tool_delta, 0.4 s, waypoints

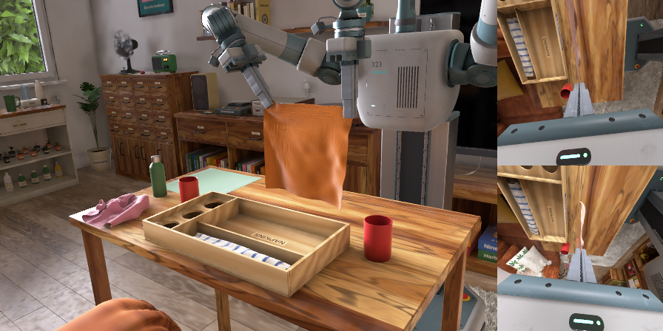R 45 153 1105, 45 82 -37, 66 -2 75, 2. L 224 166 955, 1 100 -4, 62 2 78, 2. Base. Camera 460, -2 28 96, 100 6 0

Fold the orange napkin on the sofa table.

R502500504501499497498 L492498496498494503499 B500500500
